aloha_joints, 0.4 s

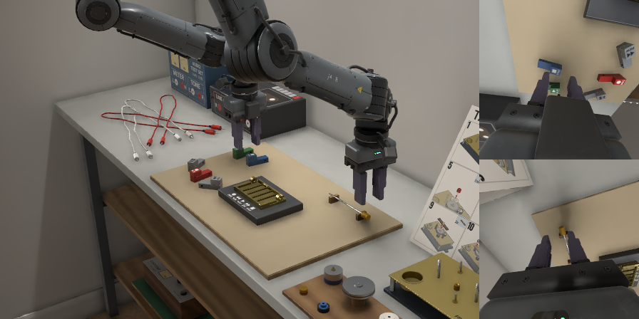R joints 14 10 -16 54 -30 -62 -44, 448 -222 74, 0 0 -100, -100 10 0, 35. L joints 4 10 -22 68 -27 -67 -46, 386 168 76, 0 0 -100, -100 4 0, 38. Torso joints 786. Base. Camera -456 -1271 807, 45 79 -42, 86 -51 -5
[0.073, 0.167, -0.386, 1.194, -0.465, -1.162, -0.800, 0.41, 0.244, 0.169, -0.284, 0.950, -0.516, -1.090, -0.765, 0.37, 0.786, 0.000, 0.000, 0.000]

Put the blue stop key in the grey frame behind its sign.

[0.132, 0.172, -0.438, 1.092, -0.472, -1.093, -0.862, 0.41, 0.262, 0.191, -0.336, 0.884, -0.518, -1.014, -0.833, 0.37, 0.786, 0.000, 0.000, 0.000]
